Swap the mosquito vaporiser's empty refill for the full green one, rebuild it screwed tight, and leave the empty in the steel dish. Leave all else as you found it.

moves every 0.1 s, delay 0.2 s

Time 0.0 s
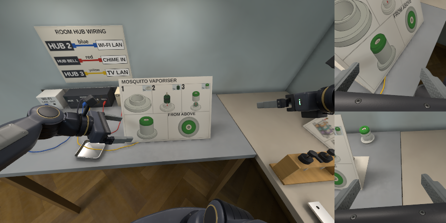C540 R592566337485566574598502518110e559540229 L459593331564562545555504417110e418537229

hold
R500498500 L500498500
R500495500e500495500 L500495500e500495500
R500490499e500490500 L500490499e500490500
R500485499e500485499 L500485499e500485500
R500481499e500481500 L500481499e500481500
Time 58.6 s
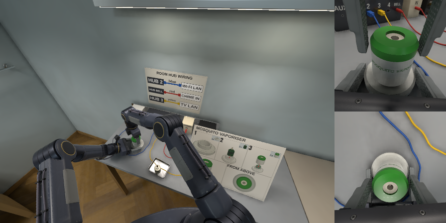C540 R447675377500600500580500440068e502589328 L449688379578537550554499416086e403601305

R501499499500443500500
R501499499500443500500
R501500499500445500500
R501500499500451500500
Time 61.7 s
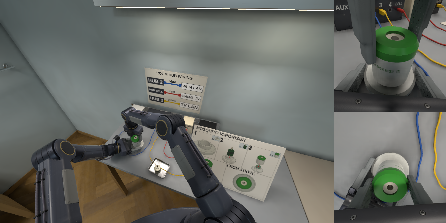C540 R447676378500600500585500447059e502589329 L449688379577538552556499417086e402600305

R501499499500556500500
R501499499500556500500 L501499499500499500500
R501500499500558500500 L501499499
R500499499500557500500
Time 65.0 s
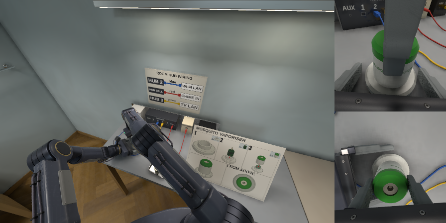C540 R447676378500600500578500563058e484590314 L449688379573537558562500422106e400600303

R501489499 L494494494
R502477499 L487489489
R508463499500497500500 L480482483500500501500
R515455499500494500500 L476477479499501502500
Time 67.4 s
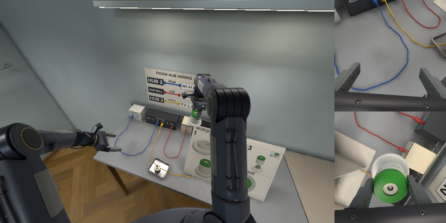C540 R552631390499600500470500595058e543551315 L425660361560570538554500416106e409562288

R556499483500485500500
R555500482499486500500
R555500482500486500500
R554500482500485500500 L500499499
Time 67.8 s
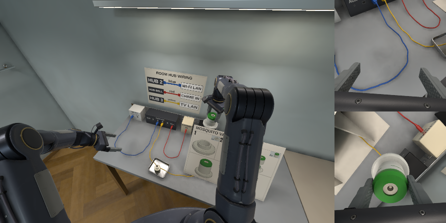C540 R573631384500600500452500588058e554550311 L425660361560570538554500416106e409562288

R554500482500485500500
R554500482500486499500
R554500482500486499500
R554503483500485500500
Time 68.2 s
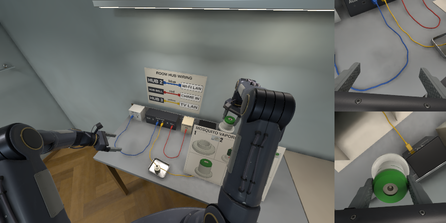C540 R596632377500600500434500576058e564550309 L425660361560570538554500416106e409562288

R553508485500485500500
R552515487500485499500
R547524491501485499500
R544534494501485500500
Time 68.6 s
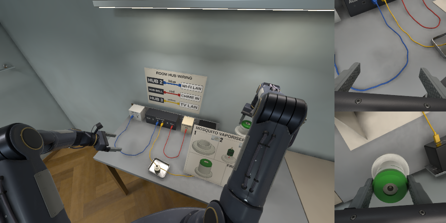C540 R619636371500600500420500560058e574556311 L425660361560570538554500416106e409562288

R537541499500487500500
R529545503500489499500
R525548505500489499500
R523547505500490500500
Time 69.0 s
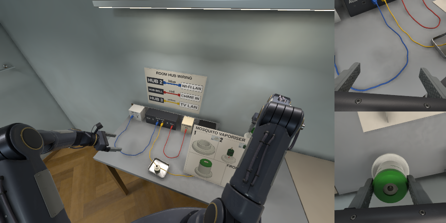C540 R635654371500600500410500543058e584569317 L425660361560571538554500416106e409562288

R515541504500493500500
R507534503
R501522502501499499500
R499512500
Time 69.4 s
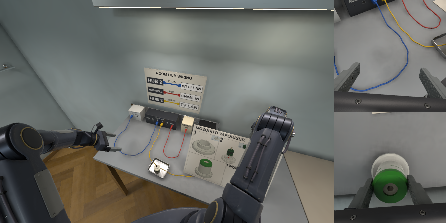C540 R642673373500600499406500533058e591584322 L425660361560571538554500416106e409562287

R499504499
R499500499
hold
hold
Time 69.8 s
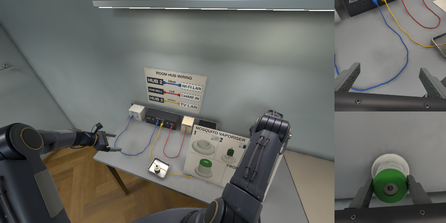C540 R642676374500600500405500532058e592585323 L425660361560571538554500416106e409562288

hold
hold
L499500499
hold
hold
hold
R499501499500500500520
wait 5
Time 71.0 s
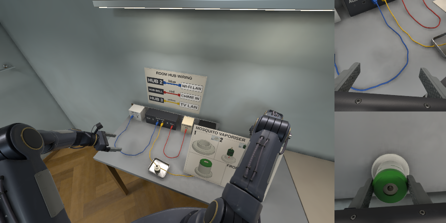C540 R642677374500600500405500532067e592586323 L425660361560570538554500416106e409562288

R500492498 L499499499
R499482498
R499470497
R500461495
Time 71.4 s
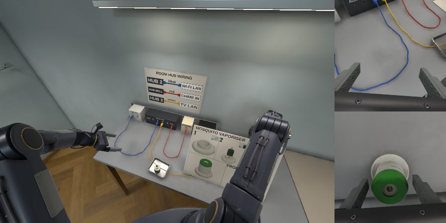C540 R642675373500600500405500532078e591584322 L425660361560571538554500416106e409562288

R502454491
R503452487
R505451484
R505450483
